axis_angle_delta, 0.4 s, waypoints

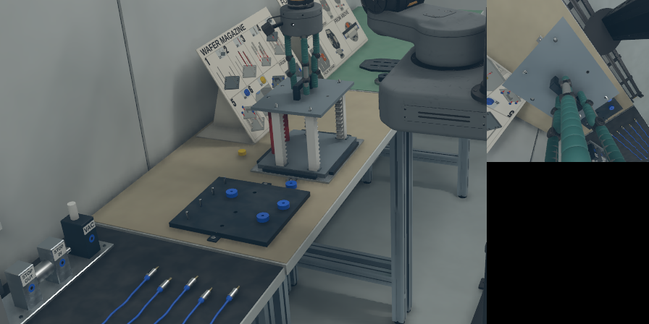R 457 -175 189, 1 2 -100, -100 1 -1, 44. Base. Camera -254 1369 841, 46 -77 -45, -88 -46 -10

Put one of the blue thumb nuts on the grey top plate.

position: 0.1 0.4 4.3; rotation: -0.15 -0.01 0.99 7.4
base: 0.0 0.0 0.0
